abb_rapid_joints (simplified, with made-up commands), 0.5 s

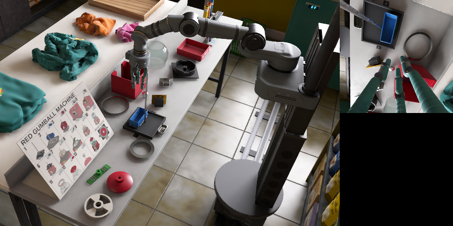R joints -5 -2 78 43 -19 68 31, 726 81 162, 3 0 -100, 67 75 1, 34. Torso joints 903. Base. Camera 278 1509 1362, 13 -72 -68, -96 -25 8
MoveAbsJ [-5.4,-2.3,77.8,42.9,-19.1,68.0,31.0], v10, fine, tool0;
g_MoveTo 34.2;
Set_torso [902.7];
Set_base [0.0,0.0,0.0];

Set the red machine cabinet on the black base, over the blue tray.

MoveAbsJ [0.0,-6.0,77.4,39.2,-20.7,71.1,-11.7], v80, fine, tool0;
Set_base [0.0,0.2,0.0];
